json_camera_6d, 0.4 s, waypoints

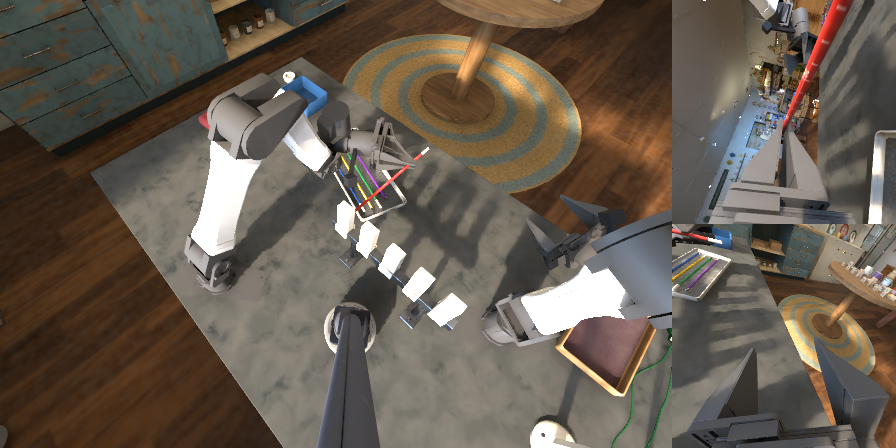R 430 -26 590, -27 -62 74, 77 -60 -22, 75. L 162 -130 632, 97 18 -18, 6 52 85, 5. Camera 627, 0 -48 -88
{"right": {"position": [0.430, -0.026, 0.590], "rotation": [-0.574, -0.512, -0.639, 0.773, -0.597, -0.216], "gripper": 0.075}, "left": {"position": [0.162, -0.130, 0.632], "rotation": [-0.251, 0.833, -0.493, 0.059, 0.522, 0.851], "gripper": 0.005}}

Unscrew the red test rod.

{"right": {"position": [0.430, -0.026, 0.590], "rotation": [-0.574, -0.512, -0.639, 0.773, -0.597, -0.216], "gripper": 0.075}, "left": {"position": [0.162, -0.130, 0.632], "rotation": [-0.249, 0.857, -0.451, -0.012, 0.463, 0.886], "gripper": 0.000}}
